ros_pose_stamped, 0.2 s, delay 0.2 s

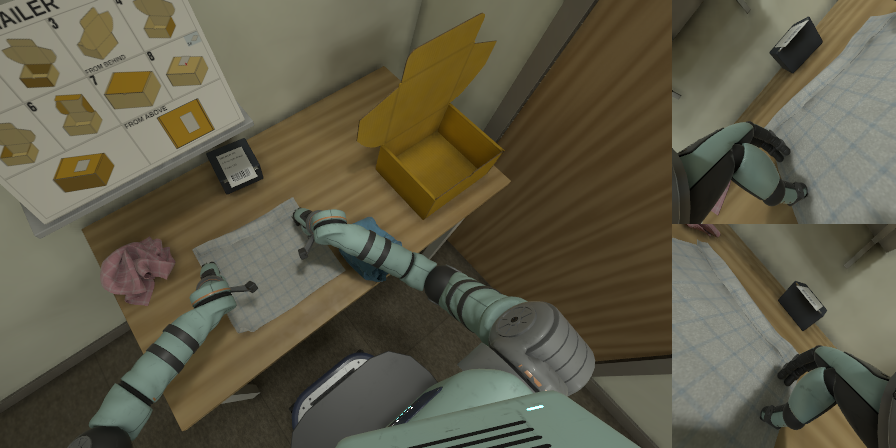R 544 -164 17, 1 0 -100, 100 -2 1, 39, tips 13 14 105, 18 65 106, 3 66 105. L 552 93 18, 2 0 -100, -100 5 -2, 40, tips 13 -13 104, 18 -65 105, 3 -66 105. Base. Camera 196 24 897, 32 -28 -91, -60 -80 3
right_pose: {position: {x: 0.5439, y: -0.1642, z: 0.0175}, orientation: {x: 0.713, y: 0.701, z: 0.005, w: 0.004}}
right_gripper: {position: 0.0392}
right_thumb: {thumb_x: 0.0127, thumb_y: 0.0137, thumb_z: 0.1045}
right_index: {index_x: 0.0178, index_y: 0.0654, index_z: 0.1055}
right_middle: {middle_x: 0.0035, middle_y: 0.0655, middle_z: 0.1052}
left_pose: {position: {x: 0.5519, y: 0.0928, z: 0.0184}, orientation: {x: -0.690, y: 0.724, z: -0.006, w: 0.005}}
left_gripper: {position: 0.0396}
left_thumb: {thumb_x: 0.0126, thumb_y: -0.0133, thumb_z: 0.1044}
left_index: {index_x: 0.0177, index_y: -0.0654, index_z: 0.1054}
left_middle: {middle_x: 0.0034, middle_y: -0.0657, middle_z: 0.1050}
base: {forward: 0.0000, left: 0.0000, turn_left: 0.000}

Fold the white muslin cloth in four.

right_pose: {position: {x: 0.5436, y: -0.1643, z: 0.0138}, orientation: {x: 0.713, y: 0.701, z: 0.005, w: 0.004}}
right_gripper: {position: 0.0394}
right_thumb: {thumb_x: 0.0128, thumb_y: 0.0135, thumb_z: 0.1045}
right_index: {index_x: 0.0178, index_y: 0.0659, index_z: 0.1055}
right_middle: {middle_x: 0.0035, middle_y: 0.0656, middle_z: 0.1052}
left_pose: {position: {x: 0.5518, y: 0.0927, z: 0.0145}, orientation: {x: -0.690, y: 0.724, z: -0.007, w: 0.005}}
left_gripper: {position: 0.0397}
left_thumb: {thumb_x: 0.0127, thumb_y: -0.0128, thumb_z: 0.1044}
left_index: {index_x: 0.0177, index_y: -0.0657, index_z: 0.1053}
left_middle: {middle_x: 0.0034, middle_y: -0.0650, middle_z: 0.1049}
base: {forward: 0.0000, left: 0.0001, turn_left: 0.000}
